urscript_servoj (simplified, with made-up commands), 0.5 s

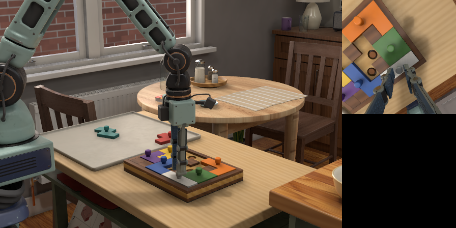R joints 29 27 -12 116 9 38 -23, 367 -273 75, 0 0 -100, -40 -92 0, 25. Torso joints 380. Base. Camera -434 -1195 578, 62 73 -29, 76 -65 -1
servoj([0.5107, 0.4737, -0.2028, 2.0175, 0.1532, 0.6634, -0.4033])
rq_move(208)
set_torso([0.380])
set_base([0.000, 0.000, 0.0000])

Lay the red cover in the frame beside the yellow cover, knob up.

servoj([0.3457, 0.4475, -0.2006, 1.9929, 0.1317, 0.7175, -0.1969])
set_base([0.000, 0.000, 0.0001])
